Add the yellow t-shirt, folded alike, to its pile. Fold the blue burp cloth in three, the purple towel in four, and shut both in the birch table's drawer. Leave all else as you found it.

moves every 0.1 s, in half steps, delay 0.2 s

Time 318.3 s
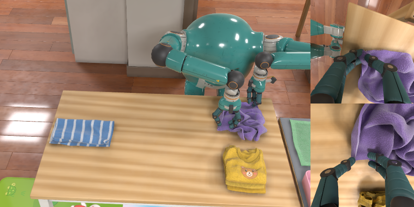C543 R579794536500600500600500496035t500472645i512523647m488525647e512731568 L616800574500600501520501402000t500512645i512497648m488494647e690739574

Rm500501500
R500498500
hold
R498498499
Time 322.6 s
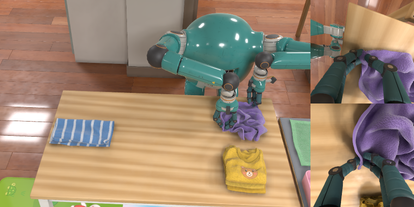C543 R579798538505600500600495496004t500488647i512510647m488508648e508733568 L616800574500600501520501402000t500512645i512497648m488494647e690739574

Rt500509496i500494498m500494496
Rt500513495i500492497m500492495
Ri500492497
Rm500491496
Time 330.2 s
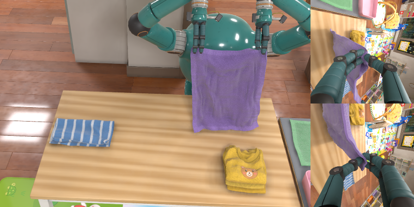C543 R542706544497575434497434425000t500492645i512507646m488507647e488712592 L601707542497575434497434425000t500512646i512498647m488496646e663707582

R502482473 L502482471498500499500
R500484470 L501484468
R502484467 L502486467
R501486464 L503486465
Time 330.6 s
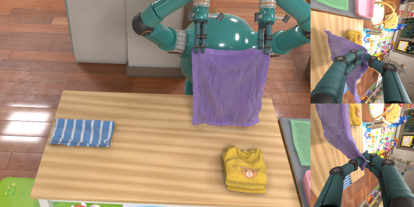C543 R543702538497574433497433426000t500492645i512507646m488507647e492711591 L602703536497574433497433426000t500512646i512498647m488496646e661707581

R501488462 L501488462
R500492460 L502490460
R501494462 L501492462
R500496477 L500496477
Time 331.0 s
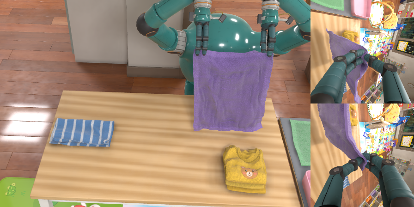C543 R543699530497574433497433426000t500492645i512507646m488507647e497710589 L602701527497574433497433426000t500512646i512498647m488496646e658707581

R501498492
hold
hold
hold
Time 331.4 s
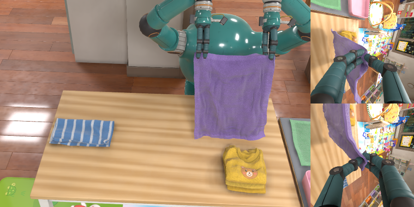C543 R543698526497574433497433426000t500492645i512507646m488507647e500710588 L602700523497574433497433426000t500512646i512498647m488496646e656707580

hold
hold
B500499500
B501495500
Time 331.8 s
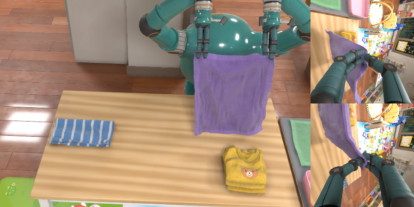C543 R543698526497574433497433426000t500492645i512507646m488507647e499710588 L602700523497574433497433426000t500512646i512498647m488496646e656707580

B501490500
B502485500
B503480500
B503475500
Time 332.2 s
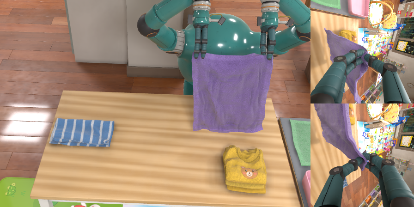C543 R540698525497574433497433426000t500492645i512507646m488507647e497710587 L599700523497574433497433426000t500512646i512498647m488496646e654707580

B503471500
B504469500
B504467500
B504465500
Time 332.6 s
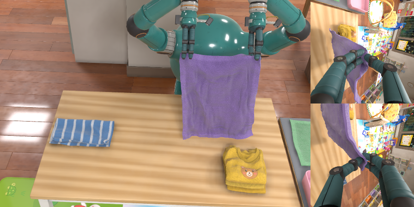C543 R529698525497574433497433426000t500492645i512507646m488507647e487710586 L588700522497574433497433426000t500512646i512498647m488496646e643707579

B505464500
B505464500
L501500498 B504465501
B504467501
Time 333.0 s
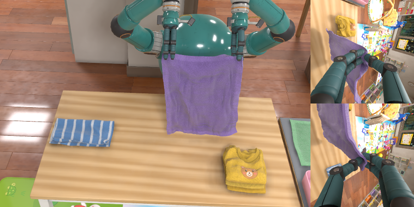C543 R513698523497574433497433426000t500492645i512507646m488507647e472710585 L572700521497574433497433426000t500512646i512498647m488496646e628707577

B504469500
B504472500
B503476500
B502480500
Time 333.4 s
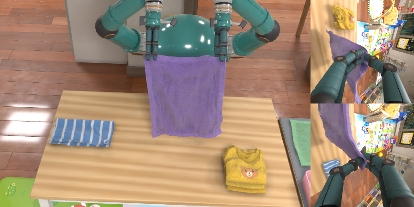C543 R499698522497574433497433426000t500492645i512507646m488507647e457710584 L558700519497574433497433426000t500512646i512498647m488496646e613707576

B502484500
B501490500
B501495500
hold
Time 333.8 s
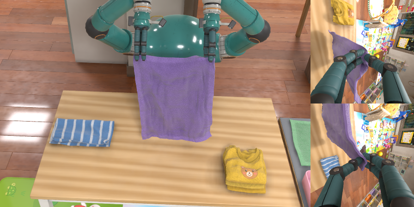C543 R490698521497574433497433426000t500492645i512507646m488507647e447710583 L549700519497574433497433426000t500512646i512498647m488496646e604707575

hold
hold
hold
hold
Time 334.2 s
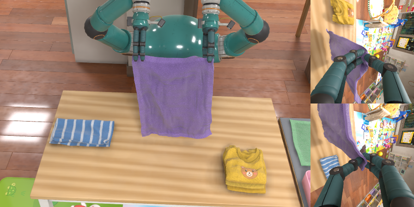C543 R490698521497574433497433426000t500492645i512507646m488507647e446710583 L549700518497574433497433426000t500512646i512498647m488496646e602707575

hold
hold
hold
hold
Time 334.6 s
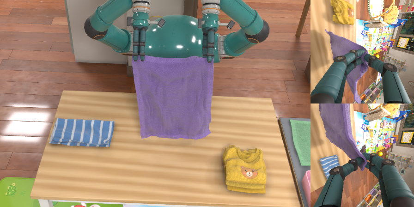C543 R490698521497574433497433426000t500492645i512507646m488507647e446710583 L549700518497574433497433426000t500512646i512498647m488496646e602707575

hold
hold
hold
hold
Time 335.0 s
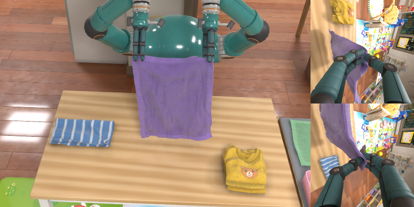C543 R490698521497574433497433426000t500492645i512507646m488507647e446710583 L549700518497574433497433426000t500512646i512498647m488496646e602707575

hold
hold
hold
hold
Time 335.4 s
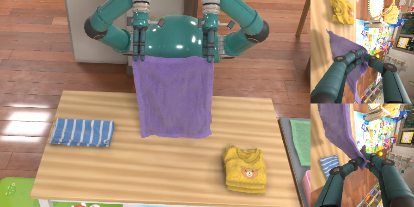C543 R490698521497574433497433426000t500492645i512507646m488507647e446710583 L549700518497574433497433426000t500512646i512498647m488496646e602707575

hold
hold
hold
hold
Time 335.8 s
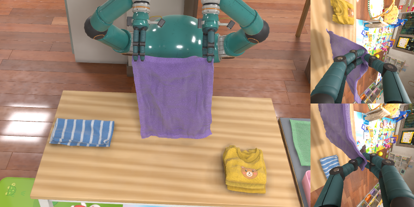C543 R490698521497574433497433426000t500492645i512507646m488507647e446710583 L549700518497574433497433426000t500512646i512498647m488496646e602707575

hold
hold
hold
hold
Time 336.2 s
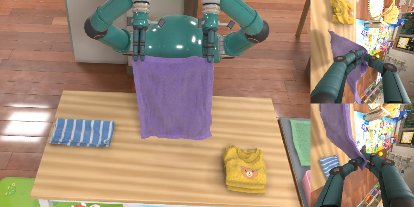C543 R490698521497574433497433426000t500492645i512507646m488507647e446710583 L549700518497574433497433426000t500512646i512498647m488496646e602707575

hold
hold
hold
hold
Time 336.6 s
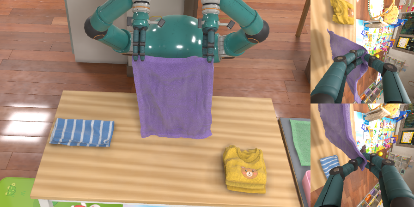C543 R490698521497574433497433426000t500492645i512507646m488507647e446710583 L549700518497574433497433426000t500512646i512498647m488496646e602707575

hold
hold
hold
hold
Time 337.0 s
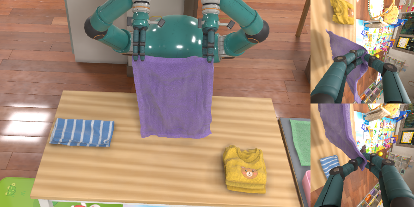C543 R490698521497574433497433426000t500492645i512507646m488507647e446710583 L549700518497574433497433426000t500512646i512498647m488496646e602707575

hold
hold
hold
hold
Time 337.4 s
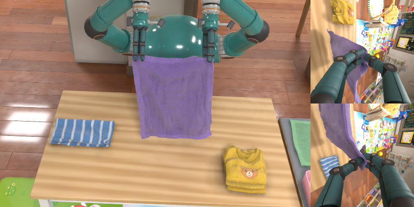C543 R490698521497574433497433426000t500492645i512507646m488507647e446710583 L549700518497574433497433426000t500512646i512498647m488496646e602707575

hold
R500510500502500501500 L500514500502500501500
R499522502504500500500 L499528502504500500500
R499524502504500500500 L499534502504500500500
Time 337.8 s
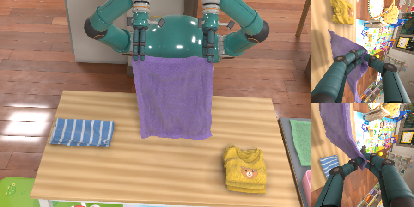C543 R490698521497574433497433426000t500492645i512507646m488507647e446710583 L549700518497574433497433426000t500512646i512498647m488496646e602707575

R500522504504500500500 L500530504504500500500
R502520507504500500500 L500526506506500500500
R501516509504500500500 L500522506
R500514511504500500500 L500518511504500500500
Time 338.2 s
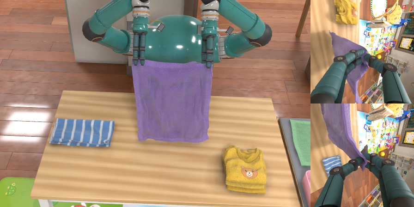C543 R490704522497577436497436423000t500492645i512507646m488507647e444712582 L549707519497577436497436424000t500512646i512498647m488496646e605710573

R501512515504500500500 L503516516
R502510522 L504514523504500500500
R504508529504500500500 L505512527
R503510531 L501512530
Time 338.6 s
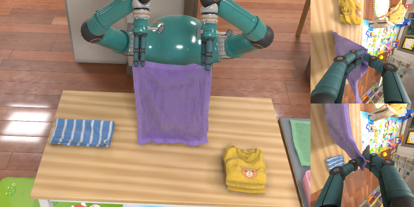C543 R490707525498578438497438422000t500492645i512507646m488507647e442713581 L549711522497578438497438422000t500512646i512498647m488496646e607711572

R501512530 L501514530504500501500
R501514530504500500500e488498510 L504516529504500500500
R504516529506500500500e489496513 L504518529504500500500
R504520529e486500510 L504520529504500500500
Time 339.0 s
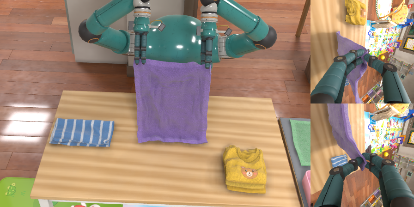C543 R491709531498580439497439420000t500492645i512507646m488507647e440714582 L550714529497580440497440420000t500512646i512498647m488496646e610712572

R504524529504500500500e485502507 L504522529504500500500
R504526529507500498500e487504506 L502524529506500500500
R504528529506500500500e487506506 L504526529506500500500
R502528529506500500500 L504526529507500498500
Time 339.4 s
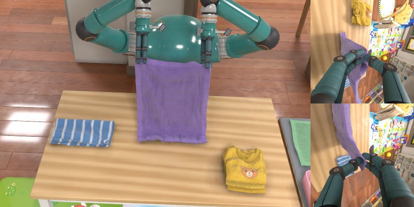C543 R492714538498582442497442418000t500492645i512507646m488507647e437714584 L550719536498582442497442419000t500512646i512498647m488496646e613713573

R502524529506500500500 L505524527507500498500
R502516518504500500500 L502516518
hold
R500500500
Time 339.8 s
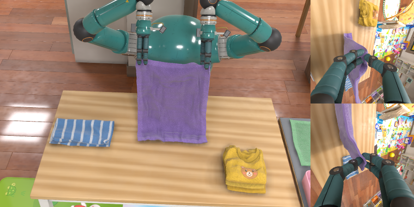C543 R492720544498584446497446416000t500492645i512507646m488506647e434715585 L551724542498584446497446416000t500512646i512498647m488496646e615715572

hold
hold
hold
R500500500
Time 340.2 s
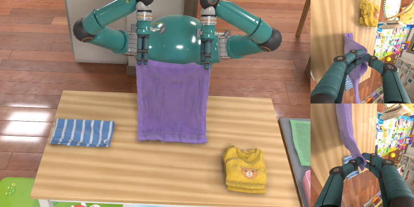C543 R492720544498584446497446416000t500492645i512507646m488506647e434715585 L551725542498584446497446416000t500512646i512498647m488496646e616715572

hold
hold
hold
hold
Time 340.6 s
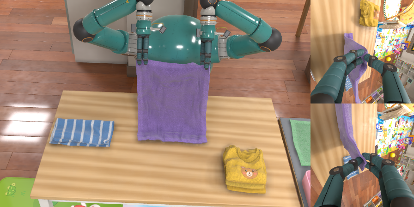C543 R492720544498584446497446416000t500492645i512507646m488506647e434715585 L551724542498584446496446416000t500512646i512498647m488496646e615715572

hold
hold
hold
hold
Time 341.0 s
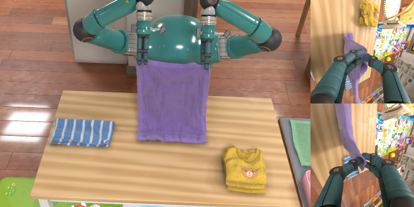C543 R492720544498584446497446416000t500492645i512507646m488506647e434715585 L551724542498584446496446416000t500512646i512498647m488496646e615715572

hold
hold
hold
hold
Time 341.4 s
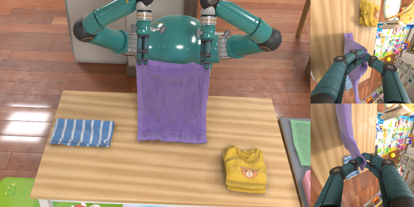C543 R492720544498584446497446416000t500492645i512507646m488506647e434715585 L551724542498584446496446416000t500512646i512498647m488496646e615715572

hold
hold
hold
hold
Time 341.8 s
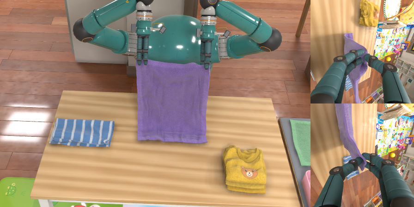C543 R492720544498584446497446416000t500492645i512507646m488506647e434715585 L551724542498584446496446416000t500512646i512498647m488496646e615715572

hold
hold
hold
R501514513503500499500 L501512513502500501500
R502528529506500500500 L503526527506500500500
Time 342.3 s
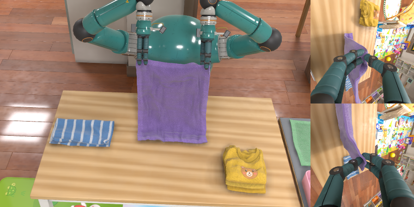C543 R492720544498584446497446416000t500492645i512507646m488506647e434715585 L551724542498584446496446416000t500512646i512498647m488496646e615715572

R503532533508500501500 L505532532509500499500
R503532531509500499500 L506532530509500499500
R504534529509500499500 L504532529508500501500
R504534529511500500500 L502532529511500500500
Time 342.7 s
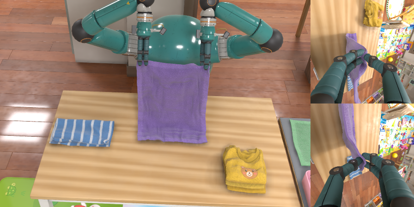C543 R493725549498586449497449414000t500492645i512507646m488506647e432716586 L552729547498586449496449414000t500512646i512498647m488496646e617716572

R504534529511500500500 L504532529511500500500
R504534529511500500500 L505534527511500500500e514504503
R503534531511500500500 L506536530511500500500
R503534531511500500500 L506534530511500500500
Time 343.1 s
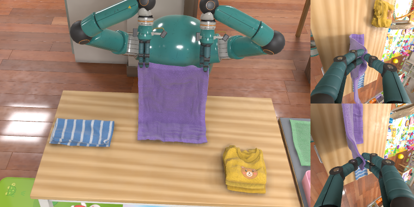C543 R494732556498589455497455411000t500492645i512507646m488506647e430718586 L553736553498589455496455411000t500512646i512498647m488496646e620718571

R504536529511500498500 L505534527511500500500
R505536527511502498500e492504505 L503534527511500500500
R503534525513500500500 L503534525513500500500
R502532522513500500500 L505534521513500499500
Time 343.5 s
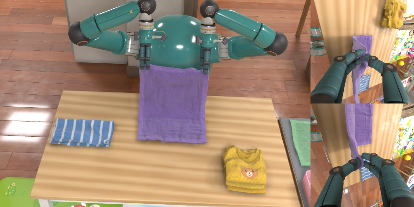C543 R494740563499593463497463407000t500492645i512507646m488506647e429720586 L554744560498593462496462407000t500512646i512497647m488496647e622719572

R503534514513500499500 L503532514511500498500
R504532508513500499500 L502530507513500500500
R502528501513500500500 L503526499513500500500
R503526493513500500500 L503526493513500499500
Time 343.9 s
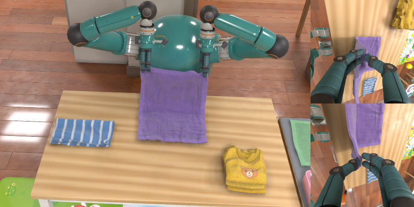C543 R495748567499596471496471404000t500492645i512507646m488506647e427722586 L555752565499596471496471404000t500512646i512497647m488496647e624722570

R503526486513500499500 L500524487515500499500
R500526483513500499500 L501524481515502499500
R500526478513500499500 L502524477513500499500
R500528472515500499500 L502528473513500500500
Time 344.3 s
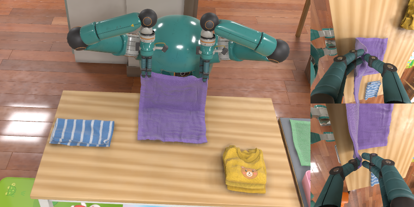C543 R496754566499598481496481402000t500492645i512507646m488506647e427725583 L555757564499598481496481402000t500512645i512497647m488496647e625726568

R500530466515500499500 L500528466515500501500
R501530462515500499500 L500528460515500499500e500512494
R500530460515500499500 L499528457515500499500e499504497
R499530457513500500500 L500528455513500499500e495510492
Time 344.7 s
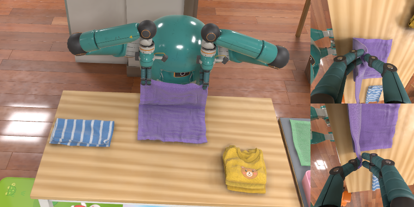C543 R496760561500600492496492400000t500492645i512506645m488506647e428729579 L555763558499600492496492400000t500512645i512497647m488496647e625732565

R499530457513500500500 L499530457513500499500
R498532459513500499500 L499530457513500500500
R498532461513500499500 L500530460513500500500e489512489
R499532463513500500500 L500530461513500499500e488502493
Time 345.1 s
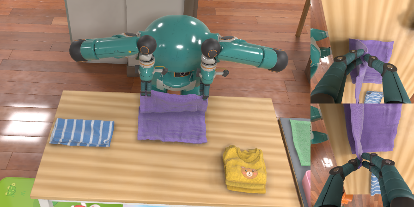C543 R496767552500600504496504400000t500492645i512506645m488506647e430734575 L555770549500600504496504400000t500511645i512497647m488496647e624734563

R501534464513500500500e515512484 L499530463513500500500e485508490
R499534463511500500500e516506487 L500532461513500500500
R499534463511500500500e518506486 L500534461511500500500
R499534463511500500500e518508486 L499532463511500500500e480514486
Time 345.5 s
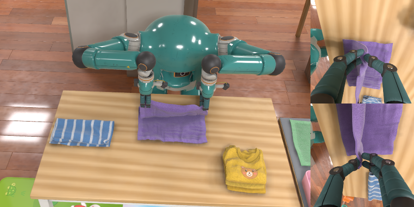C543 R496774543501599514496514401000t500492646i512506645m488506647e433738570 L555777540500599514496514401000t500511645i512497647m488496647e621737561

R500534466511500500500 L500532466511500498500e478506490
R499532468511500500500 L500530466511500500500e478506490
R498528471509500499500 L499526470509500499500
R499526474509500499500 L498524471509500499500
